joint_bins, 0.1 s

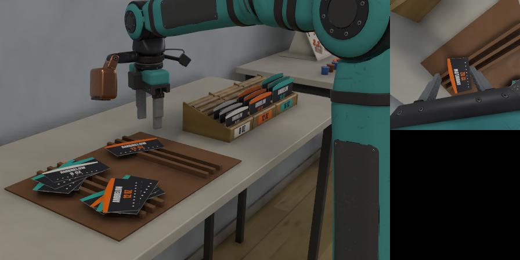R joints 23 3 100 0 77 -87, 638 -247 72, 0 -1 -100, -90 44 0, 68. Camera 16 602 430, 48 -81 -34, -86 -51 2

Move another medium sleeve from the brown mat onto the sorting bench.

126 128 131 128 125 131 158
